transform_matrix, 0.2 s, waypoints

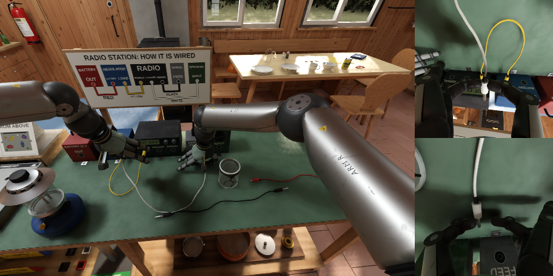R 681 -31 8, 19 6 -98, -5 100 5, 24, tips 0 -22 129, 23 103 129, 0 20 130, -23 101 131. L 625 249 143, 33 -12 -94, 10 99 -9, 7, tips 0 14 129, 23 -78 145, 0 -10 131, -23 -76 145. Base. Camera 141 -6 614, 77 -7 -64, -9 -100 0
right matrix: -0.980 -0.049 0.192 0.681 -0.039 0.998 0.058 -0.031 -0.194 0.049 -0.980 0.008; gripper: 0.024; thumb: 0.000 -0.022 0.129; index: 0.023 0.103 0.129; middle: 0.000 0.020 0.130; ring: -0.023 0.101 0.131
left matrix: -0.938 0.101 0.333 0.625 0.066 0.991 -0.116 0.249 -0.341 -0.087 -0.936 0.143; gripper: 0.007; thumb: 0.000 0.014 0.129; index: 0.023 -0.078 0.145; middle: 0.000 -0.010 0.131; ring: -0.023 -0.076 0.145
base: 0.000 0.000 0.000

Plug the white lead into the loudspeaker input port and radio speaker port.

right matrix: -0.975 -0.119 0.186 0.667 -0.108 0.992 0.070 -0.035 -0.192 0.048 -0.980 0.022; thumb: 0.000 -0.022 0.130; middle: 0.000 0.019 0.130; ring: -0.023 0.103 0.129
left matrix: -0.938 0.101 0.333 0.625 0.066 0.991 -0.115 0.249 -0.341 -0.086 -0.936 0.143; gripper: 0.000; thumb: 0.000 0.006 0.124; index: 0.023 -0.077 0.146; middle: 0.000 0.002 0.125
